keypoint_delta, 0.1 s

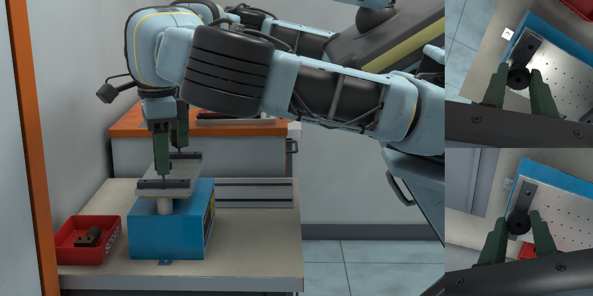R -96 321 1205, -1 100 0, 45 0 -89, 29. L -114 321 1037, 0 100 1, -20 -1 98, 27. Base. Camera 1290, -1 27 96, 100 4 0

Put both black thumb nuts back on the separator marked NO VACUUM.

R500500500512500475487500526 L498501499505500474494500526 B500500500
